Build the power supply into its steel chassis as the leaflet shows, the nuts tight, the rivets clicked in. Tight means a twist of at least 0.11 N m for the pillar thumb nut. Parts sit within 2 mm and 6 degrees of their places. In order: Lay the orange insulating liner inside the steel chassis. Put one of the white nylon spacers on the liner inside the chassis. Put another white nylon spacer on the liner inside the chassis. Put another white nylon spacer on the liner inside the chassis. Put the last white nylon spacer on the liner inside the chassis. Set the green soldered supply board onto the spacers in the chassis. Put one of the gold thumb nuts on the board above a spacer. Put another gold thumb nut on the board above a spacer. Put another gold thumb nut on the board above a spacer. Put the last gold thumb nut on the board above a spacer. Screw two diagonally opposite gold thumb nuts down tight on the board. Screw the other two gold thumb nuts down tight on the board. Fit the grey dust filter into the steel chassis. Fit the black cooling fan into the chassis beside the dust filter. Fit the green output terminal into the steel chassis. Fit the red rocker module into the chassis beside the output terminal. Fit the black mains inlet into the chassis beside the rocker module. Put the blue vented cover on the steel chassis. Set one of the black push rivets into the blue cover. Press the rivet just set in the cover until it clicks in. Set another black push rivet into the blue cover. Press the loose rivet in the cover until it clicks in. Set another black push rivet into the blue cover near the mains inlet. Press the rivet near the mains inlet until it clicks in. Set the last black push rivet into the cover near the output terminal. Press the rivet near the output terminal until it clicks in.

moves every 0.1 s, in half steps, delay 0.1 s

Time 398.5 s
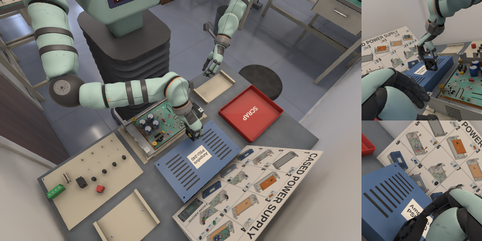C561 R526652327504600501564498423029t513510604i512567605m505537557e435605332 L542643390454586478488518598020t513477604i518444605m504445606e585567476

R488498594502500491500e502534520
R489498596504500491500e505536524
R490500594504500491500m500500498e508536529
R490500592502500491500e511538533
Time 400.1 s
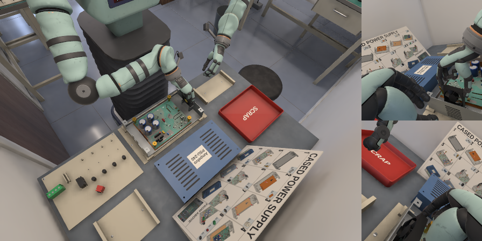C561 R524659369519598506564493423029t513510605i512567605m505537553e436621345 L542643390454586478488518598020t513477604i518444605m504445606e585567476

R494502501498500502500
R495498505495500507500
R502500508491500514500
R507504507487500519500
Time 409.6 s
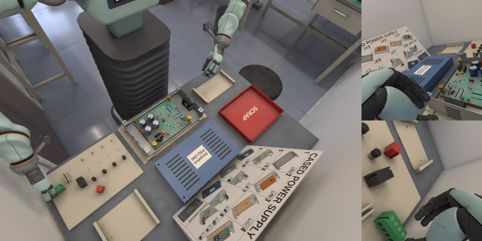C561 R408667277475594477568500427030t513518604i517561606m503561605e367573341 L542642390455586478488518598020t513477604i518444605m504445606e585567476

R508538509
R503532505
R500516502
hold
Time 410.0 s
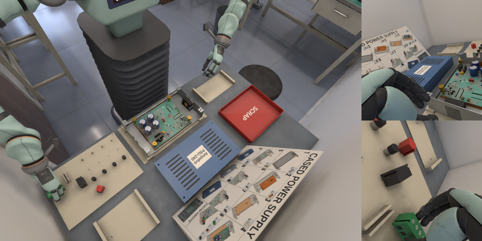C561 R409674277475594477568500427030t513518604i517561606m503561605e367579341 L542643390455586478488518598020t513477604i518444605m504445606e585567476

hold
Rt500503500i500496500m500498500
Rt500505500i500494500m500495500
Ri500494500
Rt500504500i500494499m500495500
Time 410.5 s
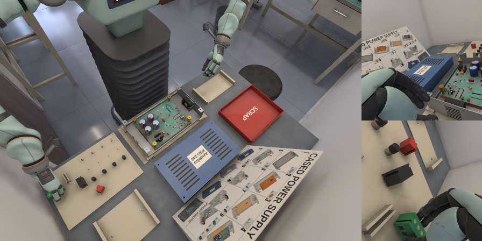C561 R409674277475594476568500427024t513521604i517557606m503558605e367580341 L542643390455586478488518598020t513477604i518444605m504445606e585567476

Rt500504500i500494499m500495500
Ri500494500m500495500
Rt500499500i501500500m500495500
Rt500502500i500499500m500500499
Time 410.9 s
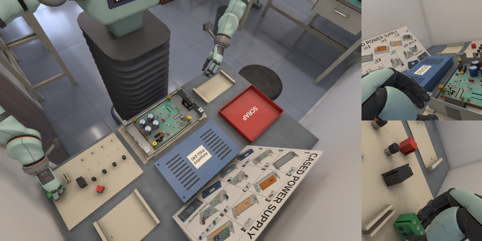C561 R409674277475594476568500427017t513523605i518552606m503552605e367580341 L542643390455586478488518598020t513477604i518444605m504445606e585567476

Rt500508498i500497498m500500499
Rt501514497i499493498m500499499
Rt501515496i500491497m500496499
hold
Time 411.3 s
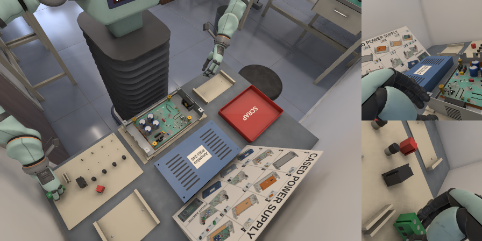C561 R409674277475594476568500427015t513525604i518552605m503553605e367580341 L542643390455586478488518598020t513477604i518444605m504445606e585567476

Ri500490497m500494498
hold
hold
hold
hold
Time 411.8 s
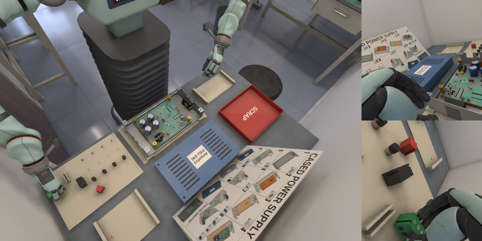C561 R409674277475594476568500427015t513525605i518551605m503553605e367580341 L542643390455586478488518598020t513477604i518444605m504445606e585567476

hold
R500492502
R500468502
R501442504
R503430505
R506430511500496500500
